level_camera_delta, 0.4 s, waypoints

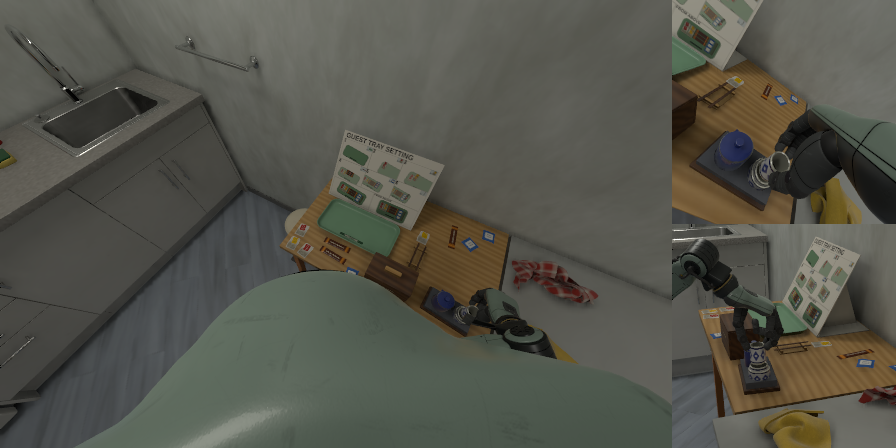R 434 736 134, -1 100 1, 56 0 83, 32, tips 20 28 149, 31 78 151, 8 79 150, -13 49 73. Base. Camera 858, 0 85 52, 100 0 0

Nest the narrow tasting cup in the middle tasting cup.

R502509500501500501485t501505499i499496499m500499500r500500500 B500500500
